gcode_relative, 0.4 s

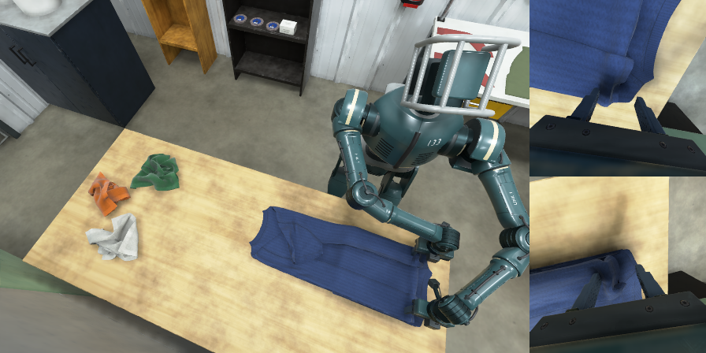R 367 221 876, 1 13 -99, 0 99 13, 62. L 586 218 877, 7 -1 -100, 1 100 0, 62. Base. Camera 761 -262 1936, -43 -18 -88, -34 94 -3

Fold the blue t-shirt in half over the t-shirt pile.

T1 G91 G1 X1.4 Y-12.6 Z35.4 A-0.7 B0.6 C-0.3 S58.6
T2 G91 G1 X0.2 Y-10.8 Z37.5 A-0.2 B0.5 C0.0 S59.5
